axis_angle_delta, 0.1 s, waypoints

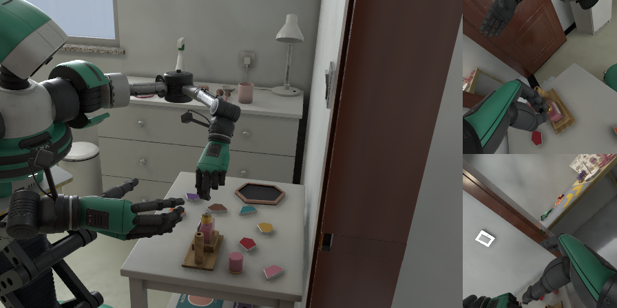R 583 -93 301, 10 99 -8, 99 -10 -5, 96, tips 15 -12 123, 21 106 124, 4 106 125, -13 107 122, -28 104 102. L 510 194 146, -1 0 -100, -27 96 0, 3, tips 16 -37 124, 24 -53 125, 6 -56 125, -10 -43 56, -22 -42 51. Camera 1058 -648 708, -45 79 -41, 86 51 4

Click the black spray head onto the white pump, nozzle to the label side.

right position: 0.0 -0.1 0.0; rotation: 0.61 -0.68 0.41 0.1
left position: 1.6 -2.0 0.1; rotation: -0.10 -0.09 -0.99 5.0; gripper: 0.0; thumb: 0.1 -1.2 -0.4; index: -0.2 0.7 -0.2; middle: 0.0 0.7 -0.3; ring: 0.1 0.0 0.0; little: 0.0 0.0 0.0
